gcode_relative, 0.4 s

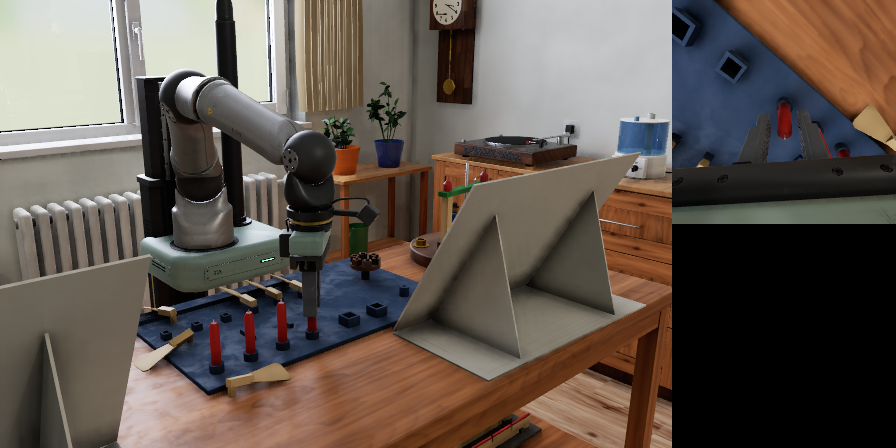R 675 -148 63, 0 -1 -100, 71 -70 0, 28. Base. Camera 1387 -678 431, -75 61 -26, 63 77 -1

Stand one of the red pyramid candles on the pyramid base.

G91 G1 X0.0 Y0.0 Z0.0 A0.0 B0.0 C0.0 S0.0
